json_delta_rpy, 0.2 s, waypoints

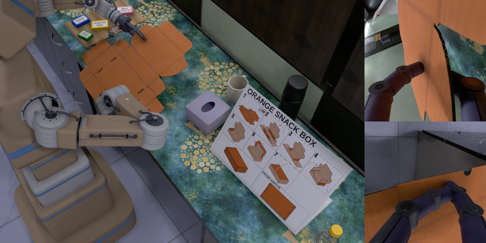R 277 -62 793, 16 53 -83, -9 85 53, 0, tips 0 26 136, 0 33 156. L 573 117 900, 28 -93 -25, 22 31 -92, 0, tips 0 8 146, 0 -8 146. Base. Camera -32 -1018 2006, 35 49 -80, 81 -58 0

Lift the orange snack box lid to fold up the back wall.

{"right": {"position": {"x": 13.5, "y": -9.1, "z": 29.0}, "rotation": {"roll": 1.5, "pitch": -0.1, "yaw": 0.0}, "thumb": {"thumb_x": 0.0, "thumb_y": 6.0, "thumb_z": -4.7}, "index": {"index_x": 0.0, "index_y": -16.8, "index_z": -1.5}}, "left": {"position": {"x": 3.0, "y": 1.5, "z": -8.9}, "rotation": {"roll": 0.2, "pitch": 0.8, "yaw": 0.0}, "thumb": {"thumb_x": 0.0, "thumb_y": -8.1, "thumb_z": -4.1}, "index": {"index_x": 0.0, "index_y": 12.1, "index_z": -5.7}}, "base": {"forward": 0.1, "left": -0.2, "turn_left": 0.0}}
